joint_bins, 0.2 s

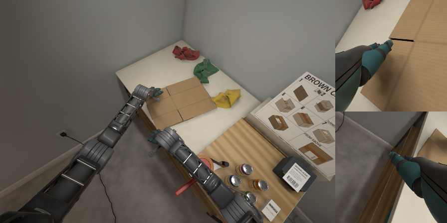R joints 21 4 -55 96 16 -88 15, 383 73 869, -26 -23 -94, 70 63 -34, 30, tips 56 104 74, 27 144 97, 4 154 102, -17 145 98. L joints 38 9 -27 53 16 -55 13, 686 184 833, -10 1 -100, -99 7 10, 28, tips 55 -104 74, 27 -143 97, 5 -150 106, -17 -145 97. Torso joints 453. Base. Head 10 62. Camera 223 11 1598, 46 8 -88, 17 -98 0

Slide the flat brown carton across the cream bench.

125 137 134 134 129 128 130 79 128 128 128 128 128 128 128 128 128 128 128 128 126 135 132 135 130 120 128 74 128 128 128 128 128 128 128 128 128 128 128 128 128 128 128 128 128 128
